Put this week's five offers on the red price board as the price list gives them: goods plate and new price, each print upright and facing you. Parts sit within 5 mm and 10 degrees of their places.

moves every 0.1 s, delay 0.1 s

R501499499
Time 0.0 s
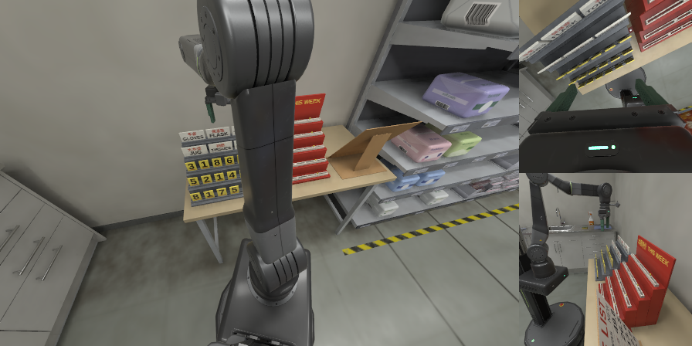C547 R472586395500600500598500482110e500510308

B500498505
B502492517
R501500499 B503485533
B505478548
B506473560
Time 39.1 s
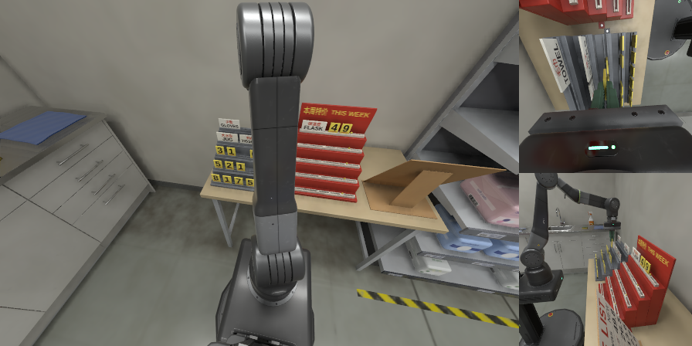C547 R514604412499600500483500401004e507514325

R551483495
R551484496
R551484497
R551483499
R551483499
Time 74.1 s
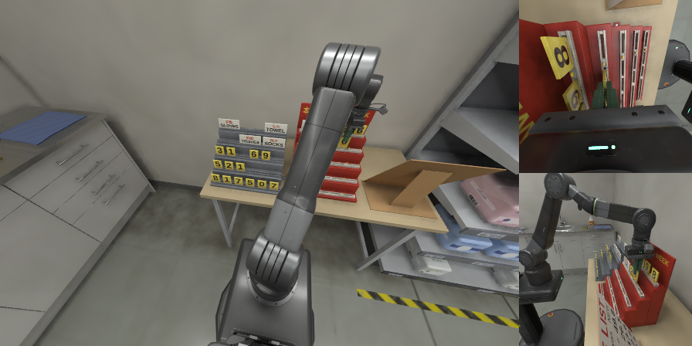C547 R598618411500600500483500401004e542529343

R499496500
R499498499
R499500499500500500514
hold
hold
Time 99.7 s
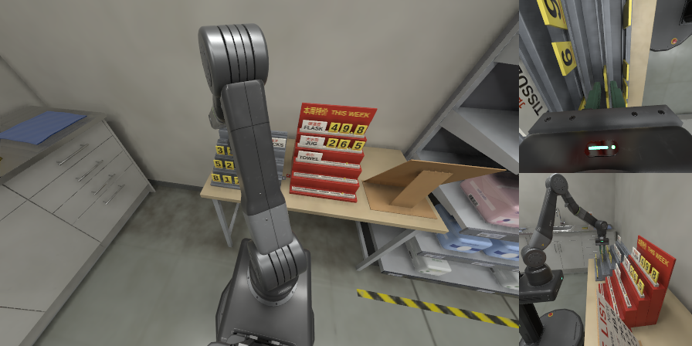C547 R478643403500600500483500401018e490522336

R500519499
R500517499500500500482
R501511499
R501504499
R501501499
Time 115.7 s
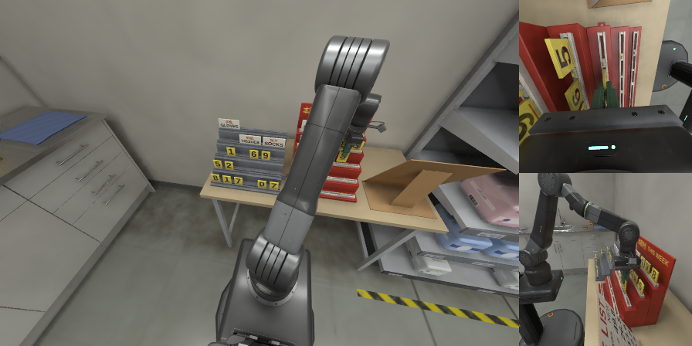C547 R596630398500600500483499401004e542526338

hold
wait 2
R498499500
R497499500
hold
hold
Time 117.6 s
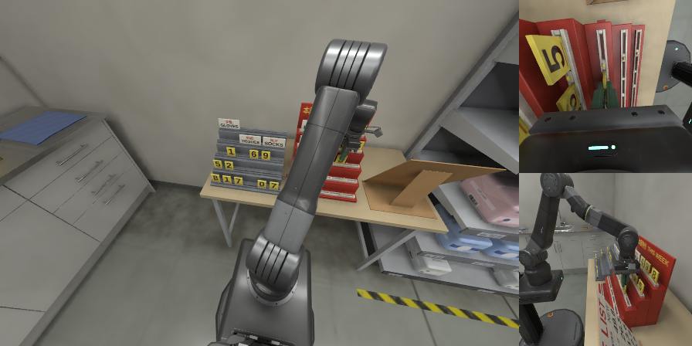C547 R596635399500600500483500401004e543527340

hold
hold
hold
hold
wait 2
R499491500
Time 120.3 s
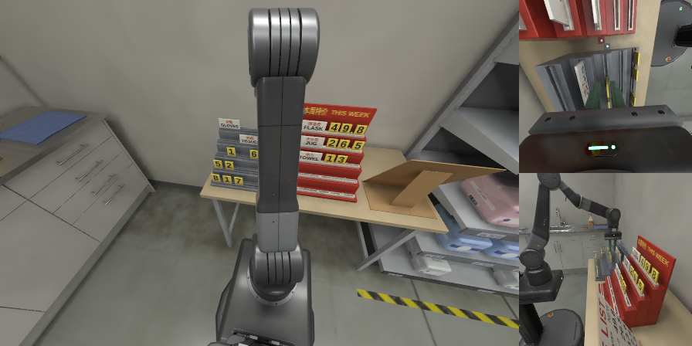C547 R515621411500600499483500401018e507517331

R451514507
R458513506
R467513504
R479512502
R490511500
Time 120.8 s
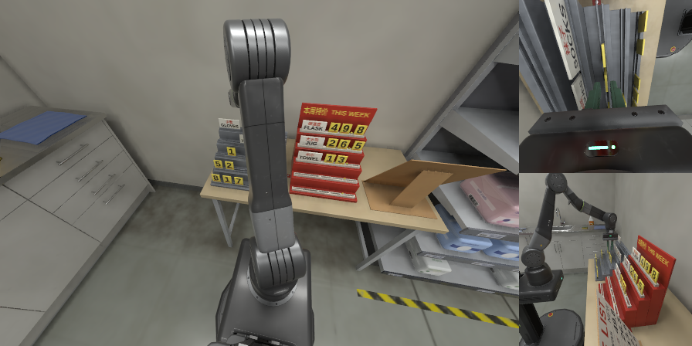C547 R495629414500600499483499401018e499520336

R497506499
hold
hold
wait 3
R502500499
hold
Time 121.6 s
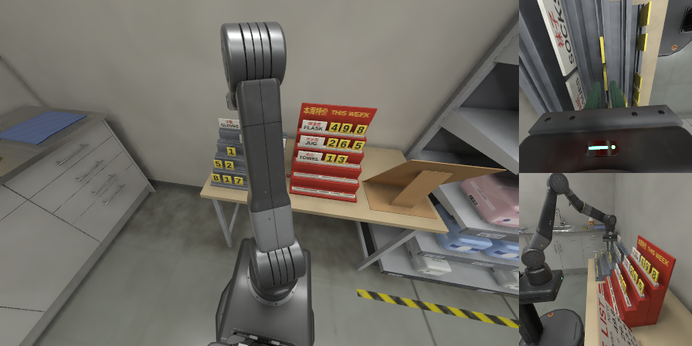C547 R494631414500600500483500401018e498521337

hold
hold
R500507498
R500515497
R500519498
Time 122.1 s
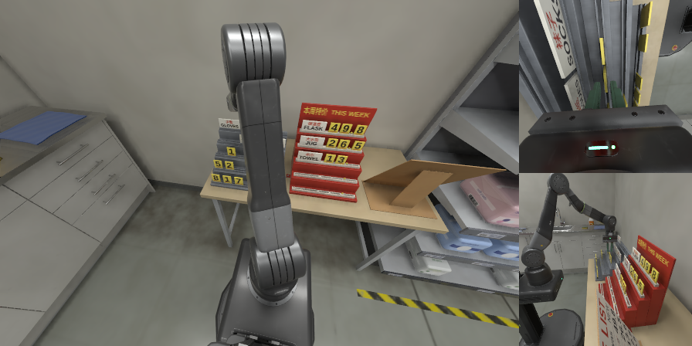C547 R495634414500600500483500401018e498522338

R501518499500500500482
R501512499
hold
R500500498501500500500
hold
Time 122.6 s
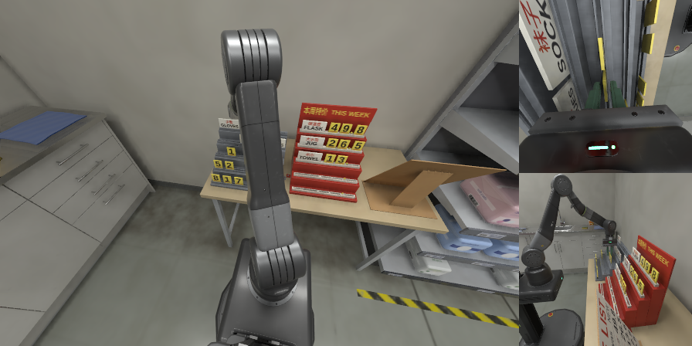C547 R495640414500600500483500401004e497523341

hold
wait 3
R501492499
R501483499
R501470498
R503459498
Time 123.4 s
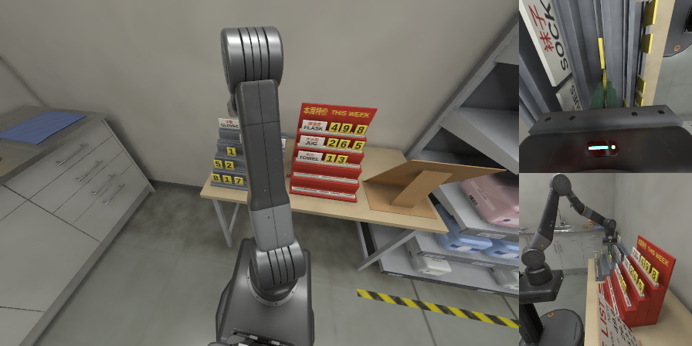C547 R495635413500600500483500401004e498521337

R510454498
R517454497
R526459495
R534466494
R543475493
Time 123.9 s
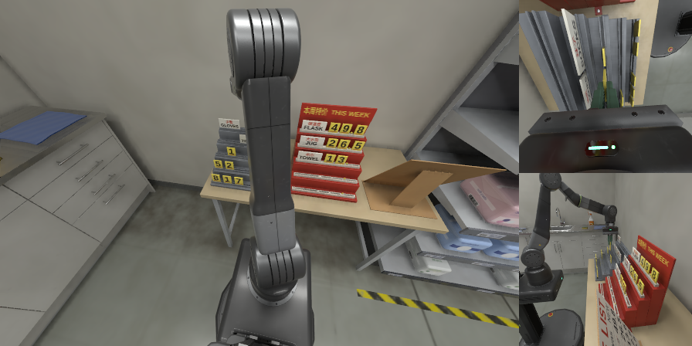C547 R503612412500600500483500401004e504515327

R548483492
R551490491
R552494491
R553496491
R553496491
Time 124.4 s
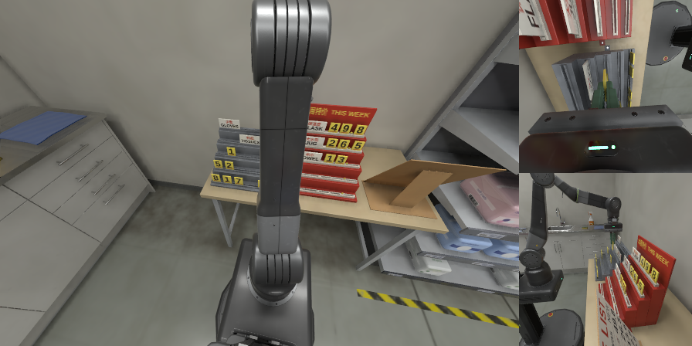C547 R530605408499600500483500401004e513514323

R552495491
R552495491
R552496491
R552497491
R552497491
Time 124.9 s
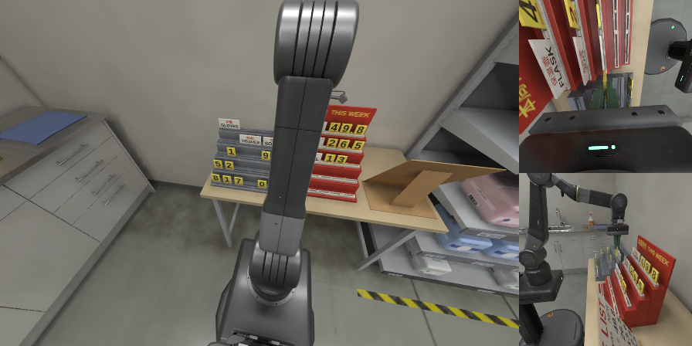C547 R558603404499600500483500401004e522515325

R552498491
R551501491
R551504491
R551508491
R550512492
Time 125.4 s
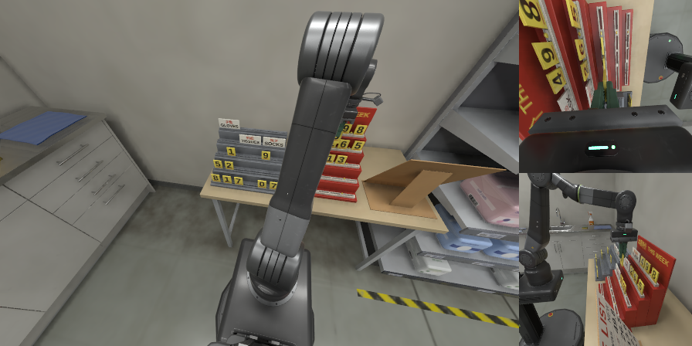C547 R586604400499600500483500401004e535519330

R546518492
R542524492
R533529494
R524533495
R514533497
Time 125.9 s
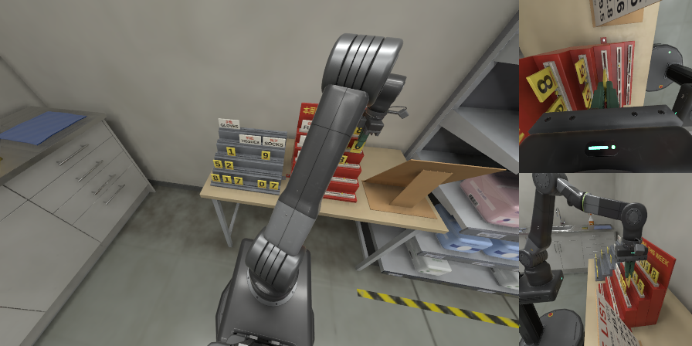C547 R609617397499600500483500401004e547527336

R507530498
R501523499
R499515499
R499507499
hold
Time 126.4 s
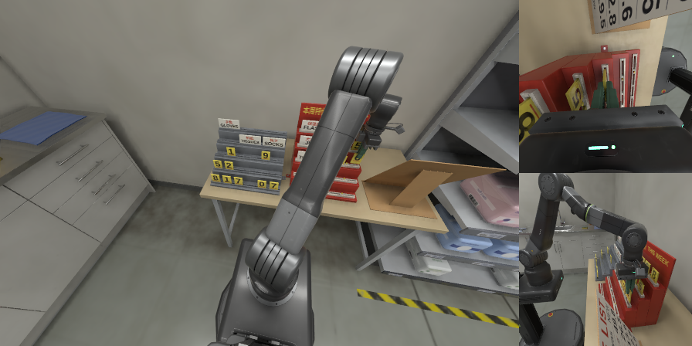C547 R612630396500600500483500401004e551530340

hold
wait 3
R497499500
hold
hold
hold
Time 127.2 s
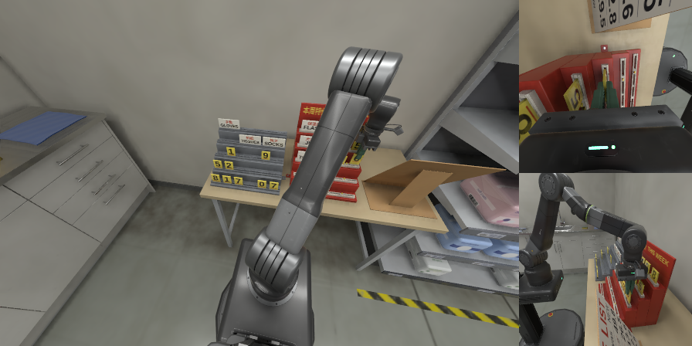C547 R612631396500600500483500401004e551530340

hold
R499500499
R499502499
R499504499
R499505499
R499505499
R499505499
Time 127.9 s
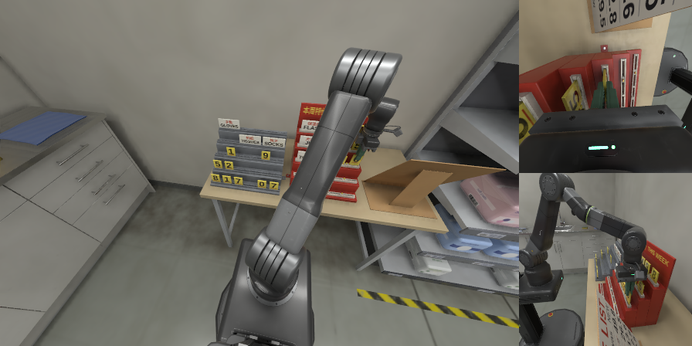C547 R612633396500600500483500401004e551531340

R499505499
R499503499
R499502499500500500514
hold
hold
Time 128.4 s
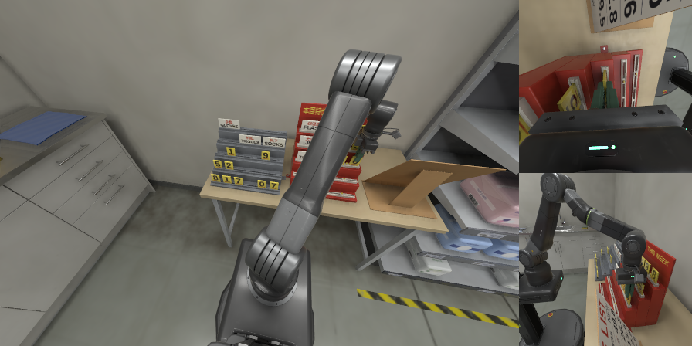C547 R612635396500600500483500401004e552532341

hold
hold
hold
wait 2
R499491499
R498482499
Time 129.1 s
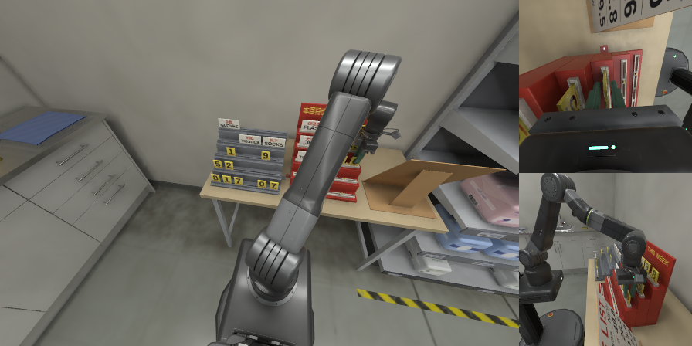C547 R612635396500600500483500401018e551531341

R497470500
R495461501
R487456503
R478458505
R467466508
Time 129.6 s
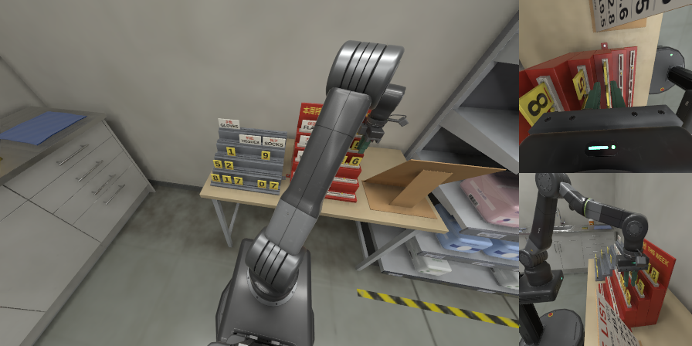C547 R608616397500600500483500401018e545525335

R459474511
R453484513
R450491514
R448494514
R448495514
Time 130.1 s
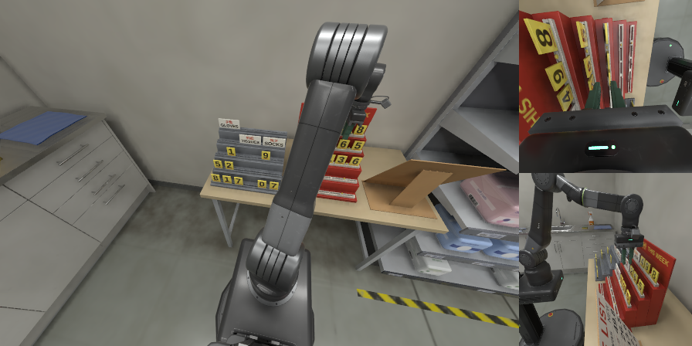C547 R585607404500600500483500401018e532519332

R449495514
R449495515
R448496514
R448497514
R449498514
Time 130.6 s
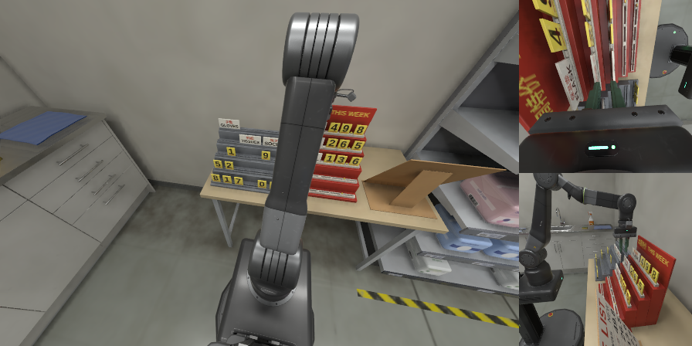C547 R557604412500600500483500401018e521517331

R449500514
R450503514
R451507514
R454513513
R460518511
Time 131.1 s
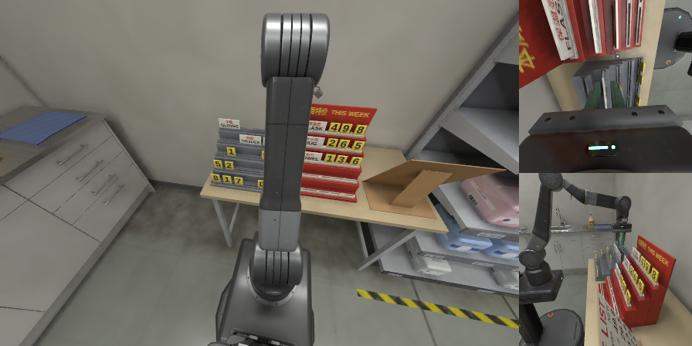C547 R530607420500600500483500401018e511519335

R471522507
R482524504
R492521501
R497515499
R500507499
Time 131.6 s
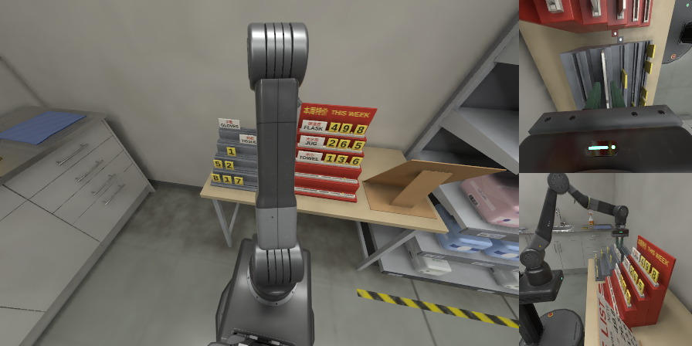C547 R519618423500600500483500401018e508521340

hold
hold
R500499499
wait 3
R501500498
hold
hold
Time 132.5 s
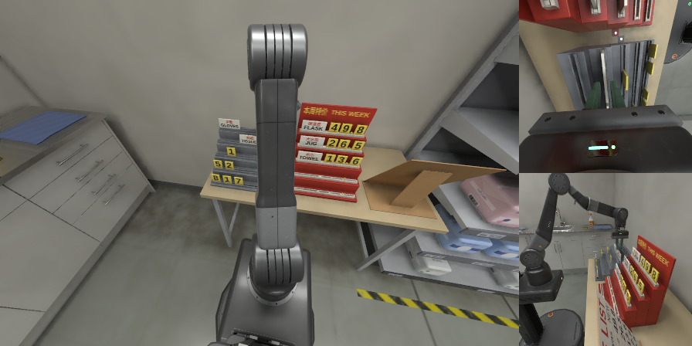C547 R519620423500600500483500401018e508521340

hold
R501508500
R501516500
R501520499
R500517499500500500482
R500511499
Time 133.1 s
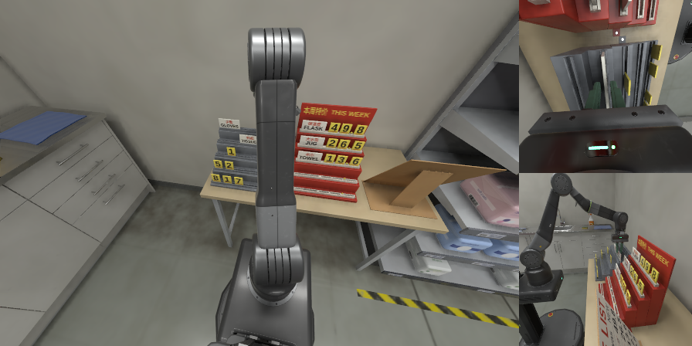C547 R519627423500600500483500401018e508524343

R500505499
hold
hold
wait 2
R500492499
R501484498
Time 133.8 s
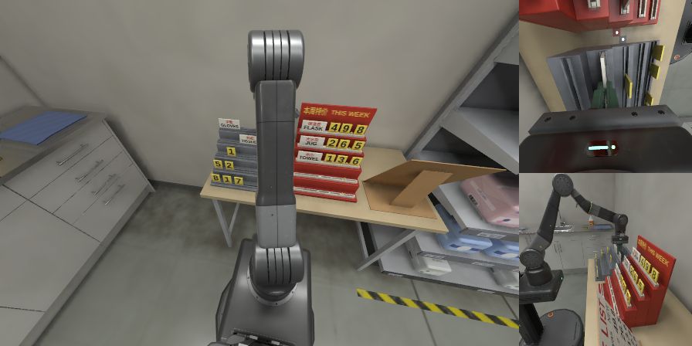C547 R519627423500600500483500401004e508524343

R503475497
R507472494
R516475487
R526484478
R536492471
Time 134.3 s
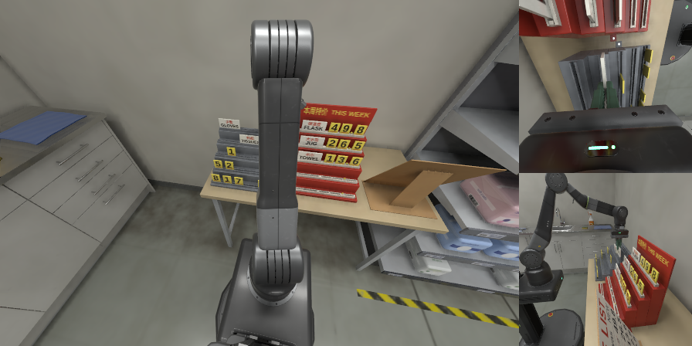C547 R526616418500600500483500401004e511519335

R542499466
R543504465
R542508465
R540515468
R537524470
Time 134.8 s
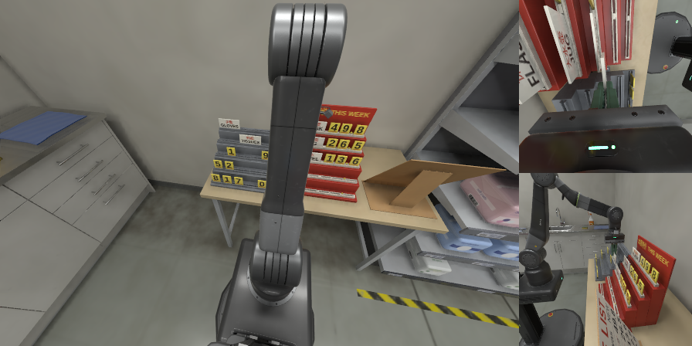C547 R548619401499600500483500401004e519515326

R529533476
R521539482
R512539489
R506534494
R502525498
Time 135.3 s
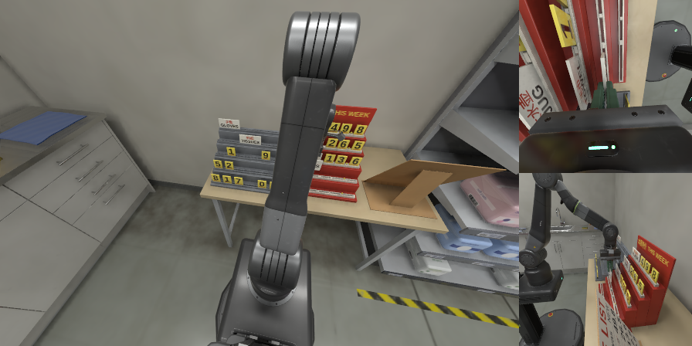C547 R558639393500600500483499401004e525518332

R500517499
R499508499
hold
hold
hold
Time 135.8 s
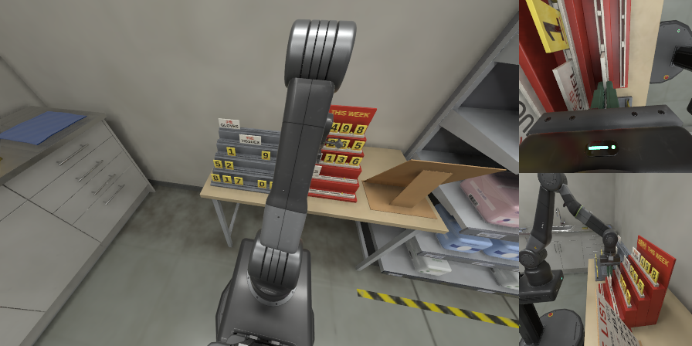C547 R559644392500600500483500401004e525520335

hold
R499501500
R499502500
R499504500
R500505499
R500505499
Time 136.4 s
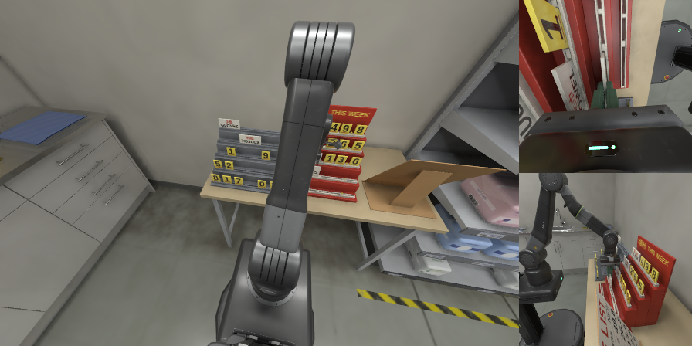C547 R558645393500600500483499401004e526521337

R500504499
R499504499
R499504499
R500503499500500500514
hold
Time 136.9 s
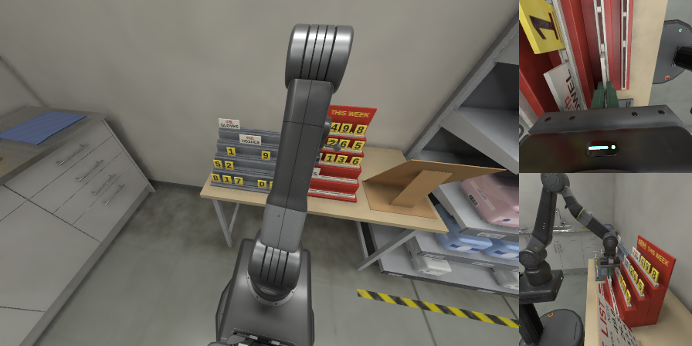C547 R558648393500600500483500401004e526522338

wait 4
R499499499
hold
hold
R500492499
R500482499
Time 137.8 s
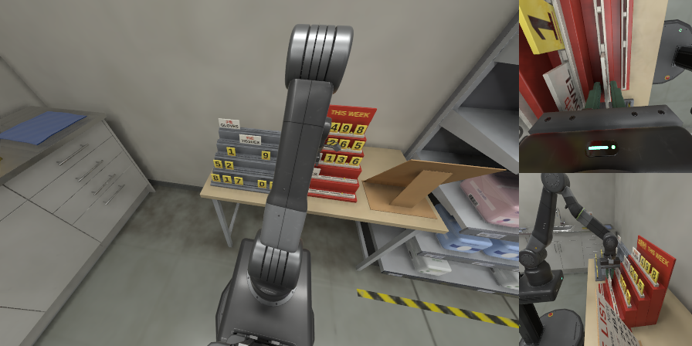C547 R558648393500600499483499401018e526521337

R498470499
R495462500
R488460502
R480462503
R470467501
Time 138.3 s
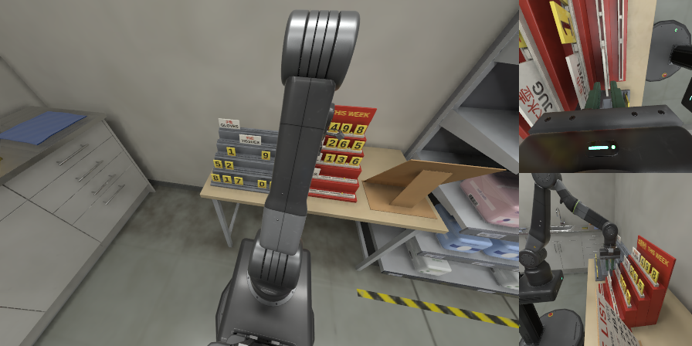C547 R555630393500600500483500401018e521515326

R462472500
R455478500
R450483502
R448489504
R448493506
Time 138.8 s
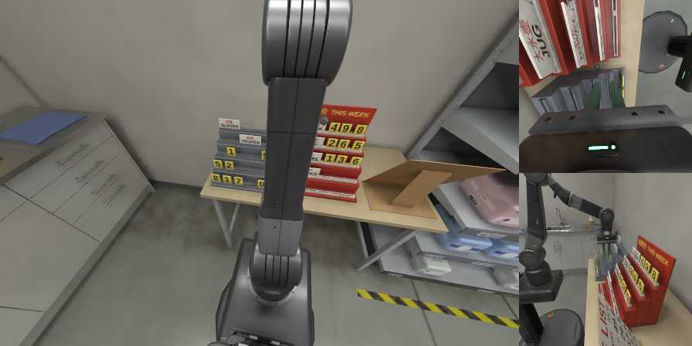C547 R532618395500600500483500401018e512511317

R448496509
R448498511
R448500513
R449501516
R450502518
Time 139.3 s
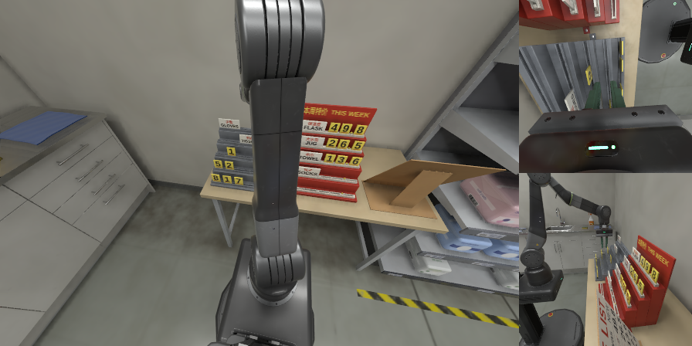C547 R504616401500600499483500401018e503513321

R452503520
R453504523
R454507524
R456512523
R460516521
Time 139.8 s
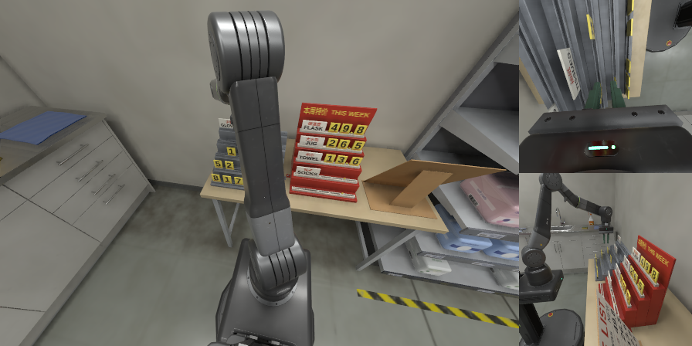C547 R478619413500600499483499401018e492520333

R469519515
R479521509
R490519504
R497514500
R500507498
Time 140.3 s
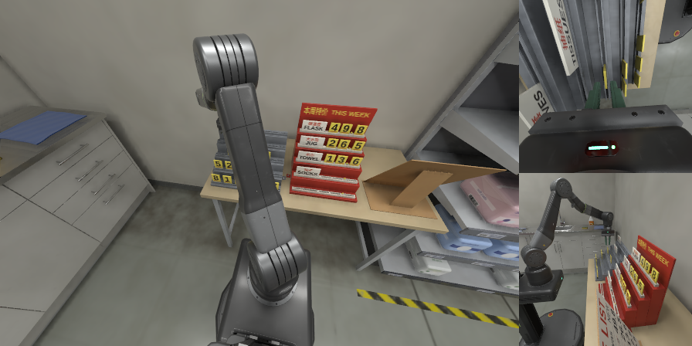C547 R466630419500600499483499401018e485526341

hold
hold
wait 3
R502498499
hold
hold
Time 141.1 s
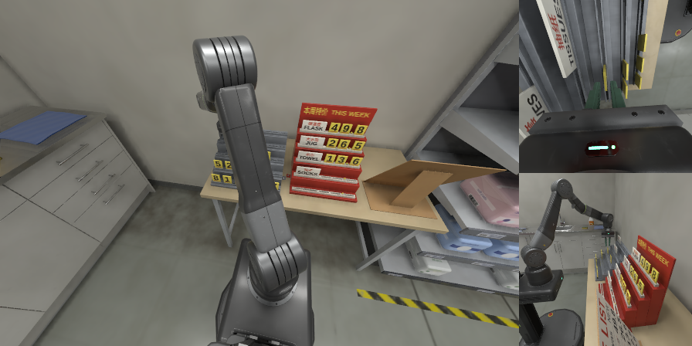C547 R466631419500600500483499401018e485526341

hold
R501508498
R501516498
R500520499
R500518499501500500482
R501512499
